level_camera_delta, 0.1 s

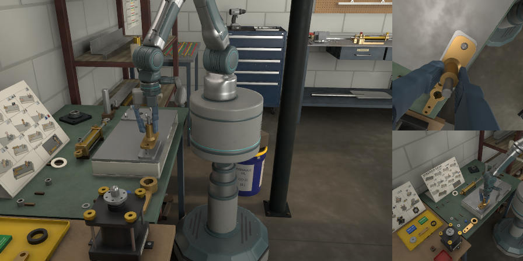R -152 469 1054, 1 100 1, 99 -1 17, 25. Base. Camera 1441, 0 41 91, 100 0 0

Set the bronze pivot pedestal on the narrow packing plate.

R499497500500500501475 B500500500
